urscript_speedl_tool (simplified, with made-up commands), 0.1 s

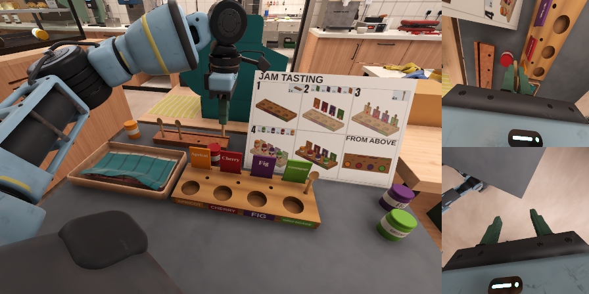R 386 254 -140, 1 100 1, 90 -1 43, 60. L 8 234 423, -1 100 0, -20 0 -98, 8. Base. Head 40 38. Camera 419, 0 62 79, 100 0 0

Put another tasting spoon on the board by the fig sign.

right: speedl(in_tool([0.000, 0.000, 0.000, 0.00, 0.00, 0.00]), a=5)
right: rq_move(116)
left: speedl(in_tool([0.155, 0.116, 0.001, 0.00, 0.00, 0.00]), a=5)
left: rq_move(243)
set_base([0.000, 0.000, 0.00])
set_head([0.00, 0.00])
